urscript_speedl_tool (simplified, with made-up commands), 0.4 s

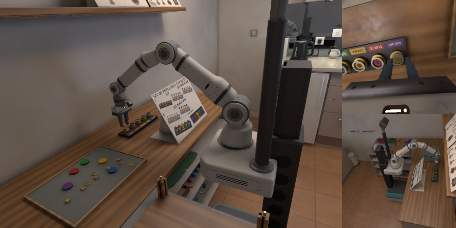R -318 545 1141, 0 100 0, -59 0 -80, 30. Base. Camera 625, -3 40 91, 100 8 0

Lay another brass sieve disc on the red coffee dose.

speedl(in_tool([0.132, 0.147, -0.007, 0.00, 0.00, 0.00]), a=5)
rq_move(164)
set_base([0.000, 0.000, 0.000])
